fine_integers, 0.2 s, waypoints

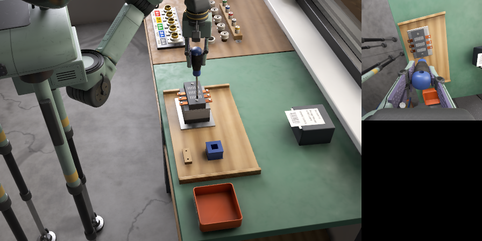R 565 -107 278, 0 0 -100, 93 -36 0, 31. Base. Camera 219 -1094 1012, 20 69 -69, 96 -30 -1
56503,-10729,27802,-25930,-17714,-47,3081,0,0,0

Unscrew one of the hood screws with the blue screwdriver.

56438,-10515,27801,-29773,-10013,-51,2164,-3,-4,0
